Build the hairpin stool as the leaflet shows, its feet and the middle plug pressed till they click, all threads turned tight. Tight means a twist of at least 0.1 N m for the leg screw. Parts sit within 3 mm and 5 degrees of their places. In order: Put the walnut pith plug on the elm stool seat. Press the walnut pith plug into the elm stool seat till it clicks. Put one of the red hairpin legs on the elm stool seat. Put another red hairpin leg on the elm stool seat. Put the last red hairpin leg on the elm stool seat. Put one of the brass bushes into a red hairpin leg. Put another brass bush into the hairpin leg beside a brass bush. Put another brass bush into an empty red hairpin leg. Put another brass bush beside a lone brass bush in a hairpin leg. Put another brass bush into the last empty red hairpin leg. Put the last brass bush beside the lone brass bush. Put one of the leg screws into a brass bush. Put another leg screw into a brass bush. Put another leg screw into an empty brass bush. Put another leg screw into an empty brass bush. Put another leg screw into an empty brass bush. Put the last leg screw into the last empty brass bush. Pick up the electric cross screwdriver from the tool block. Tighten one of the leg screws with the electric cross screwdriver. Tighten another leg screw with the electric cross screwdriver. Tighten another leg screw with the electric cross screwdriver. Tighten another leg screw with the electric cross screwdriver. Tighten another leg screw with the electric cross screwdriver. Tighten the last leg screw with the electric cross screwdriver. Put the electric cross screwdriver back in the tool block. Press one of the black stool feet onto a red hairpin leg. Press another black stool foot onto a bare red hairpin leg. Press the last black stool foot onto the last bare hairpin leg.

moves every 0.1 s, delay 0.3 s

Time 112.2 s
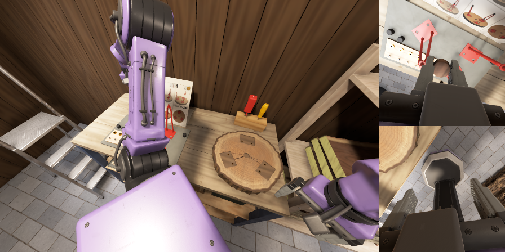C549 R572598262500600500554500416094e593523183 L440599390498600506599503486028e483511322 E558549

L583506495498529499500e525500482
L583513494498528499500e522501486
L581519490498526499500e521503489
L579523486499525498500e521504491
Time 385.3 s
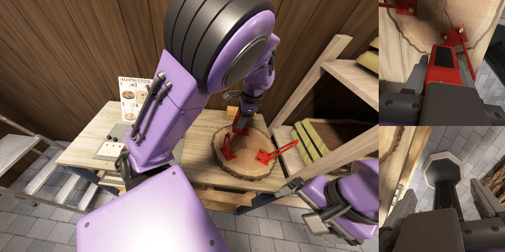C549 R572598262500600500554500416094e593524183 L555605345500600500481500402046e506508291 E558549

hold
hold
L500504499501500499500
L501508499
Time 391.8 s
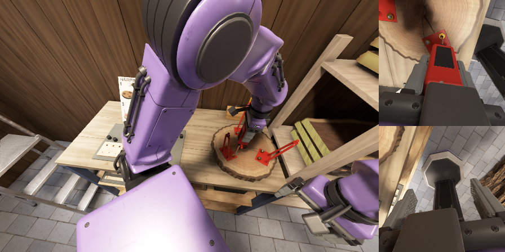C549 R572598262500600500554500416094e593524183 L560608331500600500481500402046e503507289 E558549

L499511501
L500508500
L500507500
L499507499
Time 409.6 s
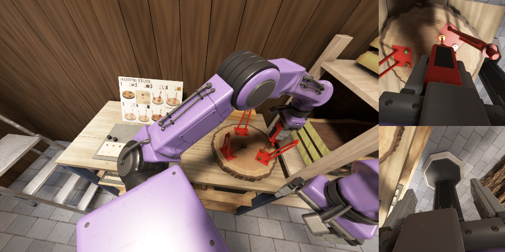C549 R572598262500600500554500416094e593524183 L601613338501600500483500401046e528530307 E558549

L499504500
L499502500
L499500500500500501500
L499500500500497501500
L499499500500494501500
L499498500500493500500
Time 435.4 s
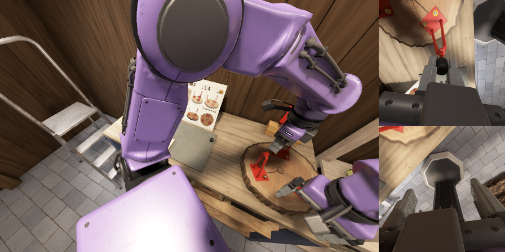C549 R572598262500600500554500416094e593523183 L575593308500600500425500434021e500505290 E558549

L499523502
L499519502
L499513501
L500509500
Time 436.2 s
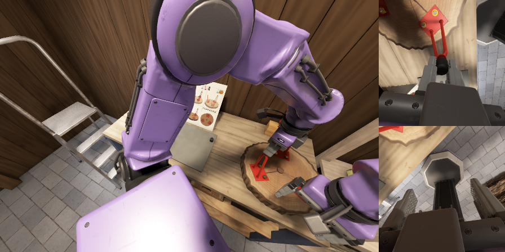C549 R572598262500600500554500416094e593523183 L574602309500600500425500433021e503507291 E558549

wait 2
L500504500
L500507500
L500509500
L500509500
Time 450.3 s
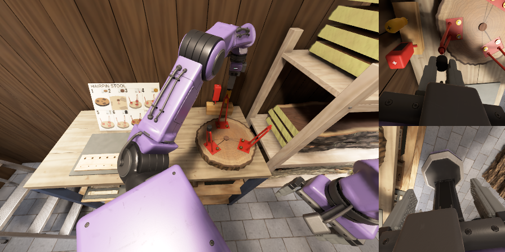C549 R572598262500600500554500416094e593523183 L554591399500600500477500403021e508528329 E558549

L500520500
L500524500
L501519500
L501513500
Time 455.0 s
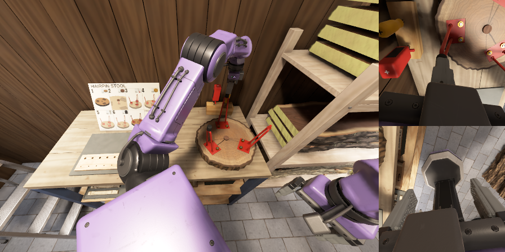C549 R572598262500600500554500416094e593523183 L554601399500600500477500403000e509529330 E558549

L500506500
L500509500
L500511500
L500513500
L500515500499500501500
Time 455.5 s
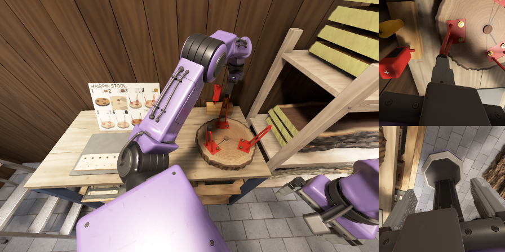C549 R572598262500600500554500416094e593524183 L554601400500600501477501403000e509529331 E558549

L500516500
L500517500
L500518500
hold
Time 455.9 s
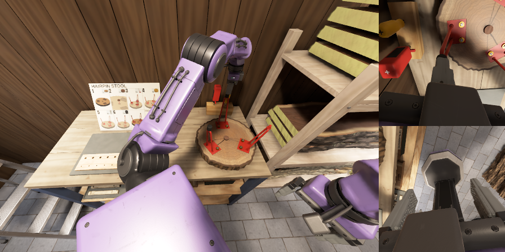C549 R572598262500600500554500416094e593524184 L554601400500600502476502403000e510530331 E558549

hold
L500514500
L500508500
L500503500
L500497500
L498486499
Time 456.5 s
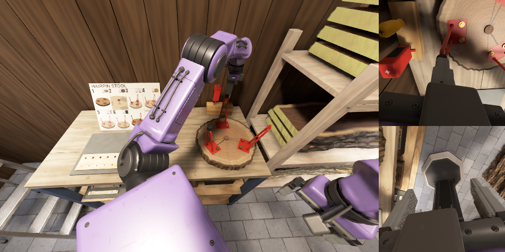C549 R572598262500600500554500416094e593524184 L554601400500600502477501403000e510529331 E558549

L494477497500498500500
L480478492500494500500e490479486
L465489487500489500500
L450502482500484500500
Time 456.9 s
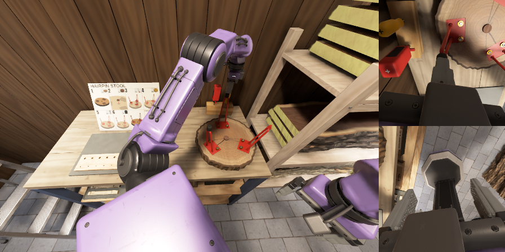C549 R572598262500600500554500416094e592523182 L553597399500600500477500403000e508528329 E558549

L440513479500480500538
L435521477500478500500
L434526476500478500500e481477477
L435529477500479500500e484483481
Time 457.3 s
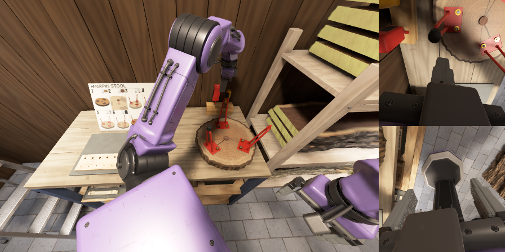C549 R572598262500600500554500416094e593523183 L538596394500600501494501400010e501517322 E558549

L436531478500479501500
L436533481499478501500
L436535483499478501500
L436536484499479500500
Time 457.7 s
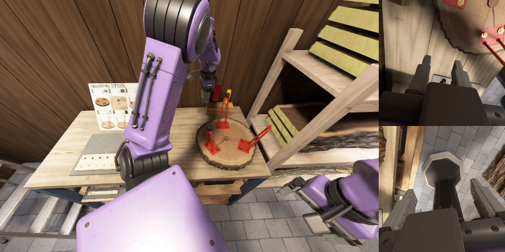C549 R572598262500600500554500416094e593523183 L518605386500600501517501401038e496511316 E558549

L437537483500480500500
L439538482500480500500
L441540479500481501500e487505516
L444542477500482501500
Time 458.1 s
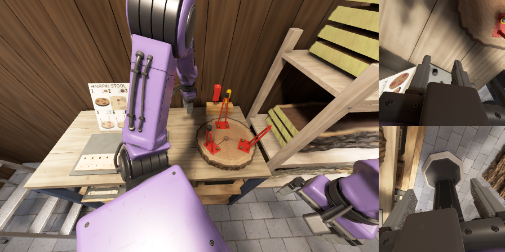C549 R572598262500600500554500416094e593523183 L493619379501600500545500411038e489509315 E558549

L447544476500483501500
L454544478500485501500
L463542481500488501500
L476536486500493501500
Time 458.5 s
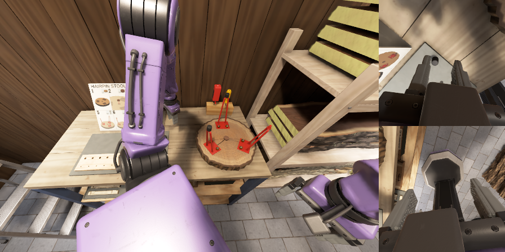C549 R572598262500600500554500416094e593524183 L472633371500600500564500424038e482511322 E558549

L488529492
L497518497
L500508500501499500500
hold
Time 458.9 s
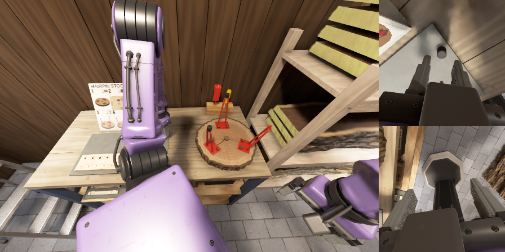C549 R572598262500600500554500416094e593524183 L463646366500600500572500431038e476515329 E558549

L500500500
L500500499
L500502499
L501511499499500500500
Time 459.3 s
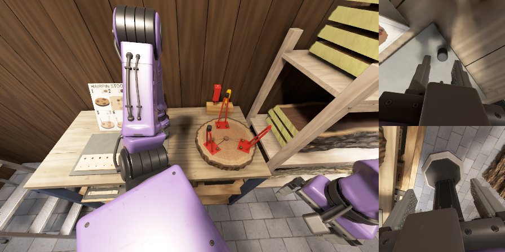C549 R572598262500600500554500416094e593524183 L462649366500600501573501432038e474518332 E558549

L501520499
L500525499
L500524500
L500520499
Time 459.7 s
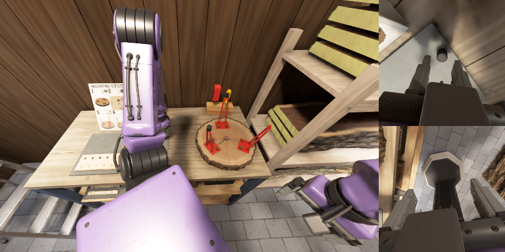C549 R572598262500600500554500416094e593524183 L462652365500600500573500432038e473520335 E558549

L500514499
L500508500
L500503500
hold
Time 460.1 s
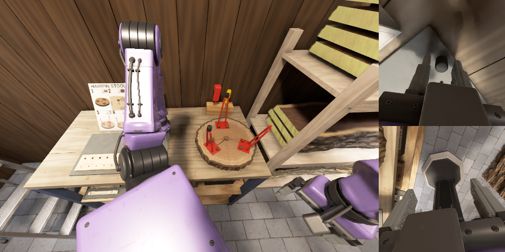C549 R572598262500600500554500416094e593524183 L463660365500600500573500432038e471525339 E558549

hold
L500500500500500500462
hold
hold
hold
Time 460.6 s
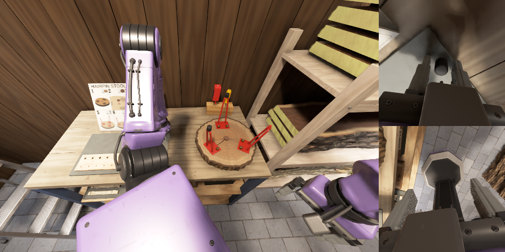C549 R572598262500600500554500416094e593524183 L462661365500600500573500432038e471526340 E558549

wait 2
L501484501500501500500
L504469504500502500500
L516457511500507500500
L531455517500512500500
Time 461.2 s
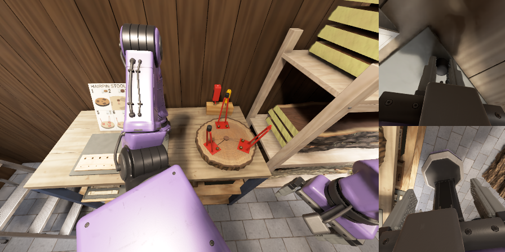C549 R572598262500600500554500416094e593524183 L462661365500600500573500432021e471526340 E558549

L546456521500517500500e535481473
L555458522500519500500
L561461520499520500500
L564463515499521500500
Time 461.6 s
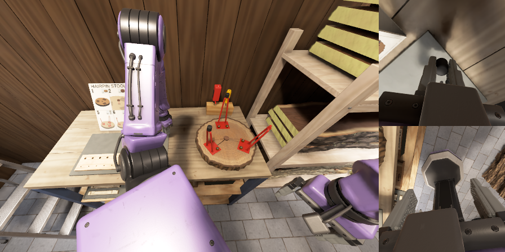C549 R572598262500600500554500416094e593524183 L467648369500600500568500427021e477518333 E558549

L566464510500521499500
L567464504500521499500
L567464497500521499500
L567465490500521499500
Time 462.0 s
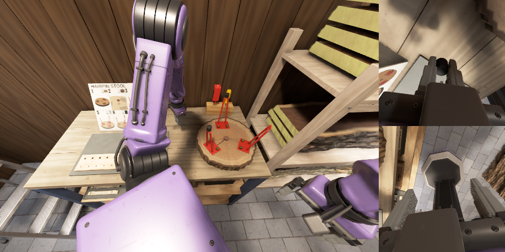C549 R572598262500600500554500416094e592523183 L487634376499600500548500412021e489513323 E558549

L565466482500522499500
L563467475500523499500e512494474
L561468468499524500500
L559469463499525500500
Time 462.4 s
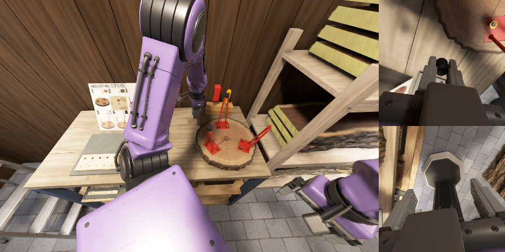C549 R572598262500600500554500416094e593523183 L514620375500600500521500402021e496510313 E558549

L556470459499527500500
L555470457499528499500
L555471458499530499500
L558471461499532499500e508500488
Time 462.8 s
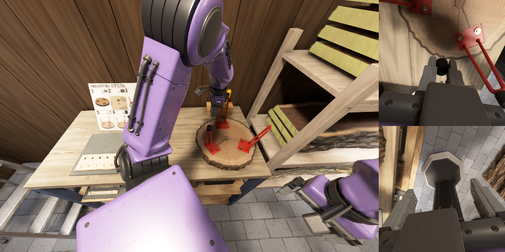C549 R572598262500600500554500416094e593523183 L533610366499600500495500400021e499508305 E558549

L563473468500532499500
L567475475500531499500
L569479481499529499500
L567483485499527499500
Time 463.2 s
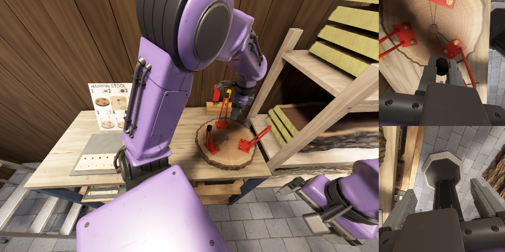C549 R572598262500600500554500416094e593523183 L556598350499600500455500411021e502507298 E558549

L559489489499524499500
L549496491500520499500
L532506494500513499500
L518514497500507499500
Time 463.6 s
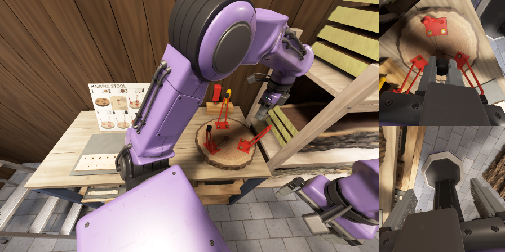C549 R572598262500600500554500416094e593524183 L577591344499600500430499429021e509512301 E558549

L506513499
hold
L500502500
hold
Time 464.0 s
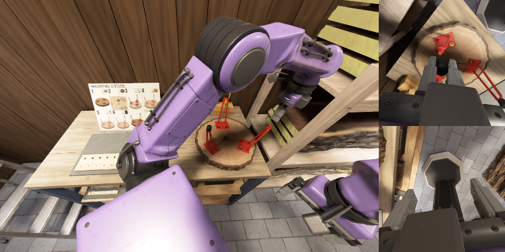C549 R572598262500600500554500416094e592524183 L591593341499600499417499444021e518519305 E558549

hold
L499507502
L499514503
L498518503
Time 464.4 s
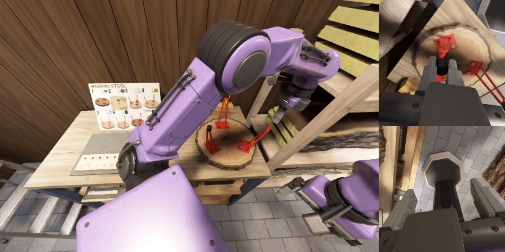C549 R572598262500600500554500416094e593524183 L591594341500600500417500444021e518519305 E558549

L499516503
L499512502
L499509501
L499508500
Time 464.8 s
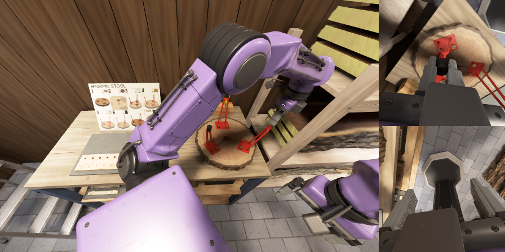C549 R572598262500600500554500416094e593524183 L591598342500600499417500444021e519520306 E558549

L500507500
L500507500
L500506500
hold
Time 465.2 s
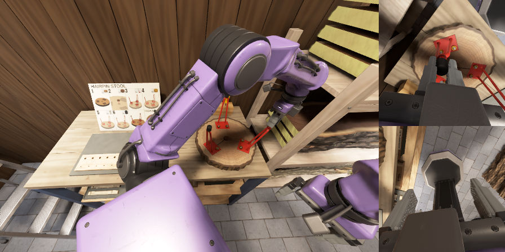C549 R572598262500600500554500416094e593524183 L591602342500600499417500444021e519521306 E558549

hold
hold
L500504500
L500507500
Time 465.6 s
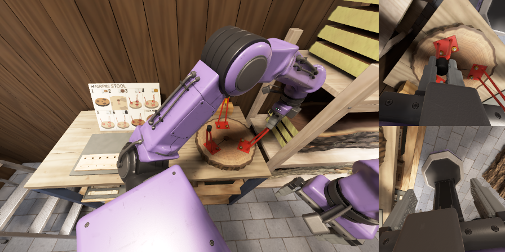C549 R572598262500600500554500416094e593524183 L591604342500600500417500444021e520522306 E558549

L500509500
L500509500e504503497
L500509500
L500512500
L500514500
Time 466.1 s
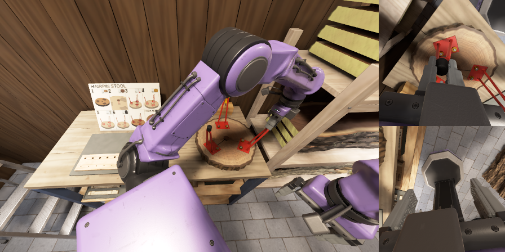C549 R572598262500600500554500416094e593524183 L591605342500600500417500444021e520522307 E558549

L500515500
L500516500
L500518500
hold
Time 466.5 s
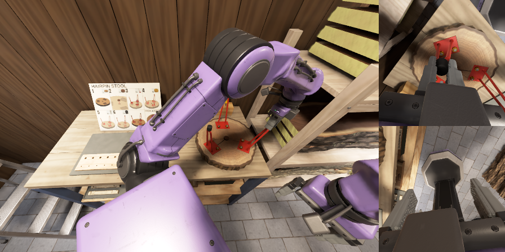C549 R572598262500600500554500416094e593524184 L591606343501600500417501444021e521522307 E558549

hold
L500519500
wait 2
L500513500
L500508500
L500504500
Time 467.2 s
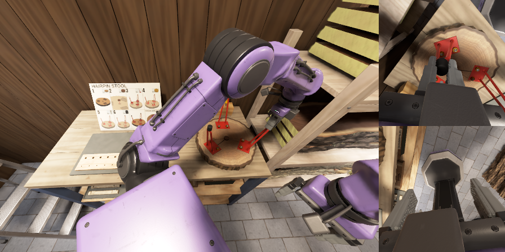C549 R572598262500600500554500416094e594524184 L591606343501600501417501444021e522522307 E558549

L500501500499500501517
hold
hold
L500498500
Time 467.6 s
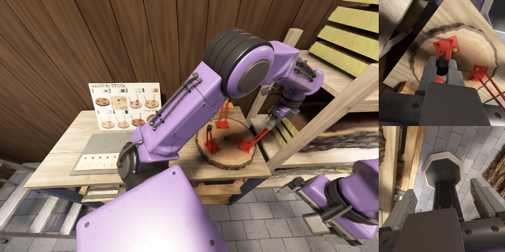C549 R572598262500600500554500416094e593524183 L591605342500600500417500444024e521522306 E558549

L499496500
L497483501500501500500
L493469504500502500500
L479458511500504500500
